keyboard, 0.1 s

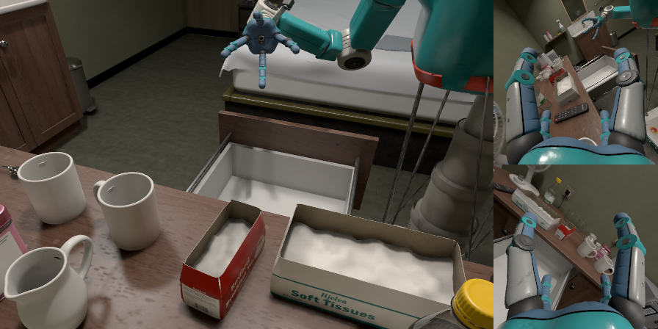R 29 233 710, -8 7 -99, -99 10 9, 126, tips 0 -73 123, 72 0 123, 0 72 123, -72 0 123. L 522 208 273, -86 8 50, 47 -27 84, 126, tips 0 73 123, 73 0 123, 0 -73 123, -73 0 123. Camera 1224, 1 59 81, 100 -1 0

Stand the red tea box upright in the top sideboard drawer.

-
